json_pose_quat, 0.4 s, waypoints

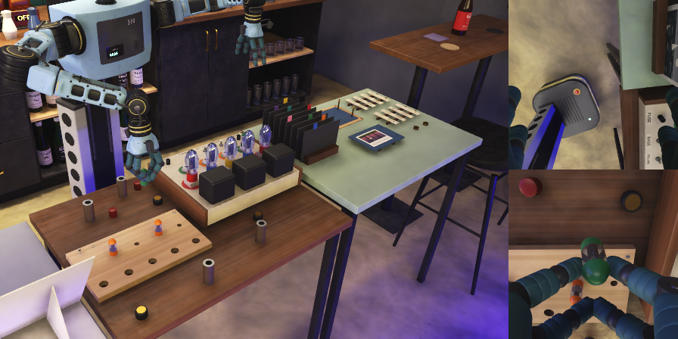R 494 -274 149, 14 -4 -99, 25 97 0, 13, tips 19 -13 129, 19 16 131, -19 5 126, -19 -4 127. L 372 399 305, 0 0 -100, 93 -37 0, 112, tips 19 66 131, 19 -66 131, -19 -66 131, -19 66 131. Base. Camera 1388 -1096 952, -45 71 -54, 82 57 7
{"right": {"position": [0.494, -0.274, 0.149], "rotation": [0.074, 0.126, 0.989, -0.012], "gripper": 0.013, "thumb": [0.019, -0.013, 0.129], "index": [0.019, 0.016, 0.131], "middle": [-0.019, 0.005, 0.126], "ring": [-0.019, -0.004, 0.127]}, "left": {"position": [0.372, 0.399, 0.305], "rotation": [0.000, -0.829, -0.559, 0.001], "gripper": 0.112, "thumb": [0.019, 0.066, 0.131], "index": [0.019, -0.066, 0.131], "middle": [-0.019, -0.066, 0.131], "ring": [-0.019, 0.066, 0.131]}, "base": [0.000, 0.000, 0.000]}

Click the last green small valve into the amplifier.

{"right": {"position": [0.474, -0.126, 0.158], "rotation": [0.070, 0.126, 0.990, -0.009], "gripper": 0.000, "thumb": [0.019, 0.019, 0.109], "index": [0.019, -0.032, 0.091], "middle": [-0.019, -0.028, 0.097], "ring": [-0.019, 0.030, 0.096]}, "left": {"rotation": [0.000, -0.829, -0.559, 0.000]}}
